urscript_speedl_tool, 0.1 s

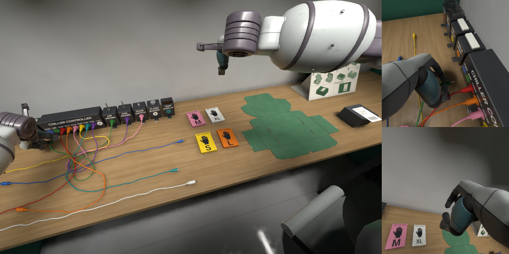R 125 286 603, 4 94 34, 12 -35 93, 6, tips 24 40 133, 26 78 136, 9 54 93. L -704 619 469, 19 85 49, 88 -37 30, 0, tips 25 -43 133, 28 -70 135, 9 -56 78. Base. Head -27 47. Camera 655, 0 73 68, 100 0 0

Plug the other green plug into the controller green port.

speedl(in_tool([0.000, 0.000, 0.000, 0.00, 0.00, 0.00]), a=5) # right
rq_move(243) # right
set_thumb([0.000, 0.000, 0.000]) # right
set_index([0.000, 0.000, 0.000]) # right
set_middle([0.000, 0.000, 0.000]) # right
speedl(in_tool([0.040, 0.000, 0.020, 0.02, -0.08, -0.01]), a=5) # left
rq_move(255) # left
set_thumb([0.000, 0.000, 0.000]) # left
set_index([0.000, 0.000, 0.000]) # left
set_middle([0.000, 0.000, 0.000]) # left
set_base([0.000, 0.000, 0.00])
set_head([0.00, 0.00])
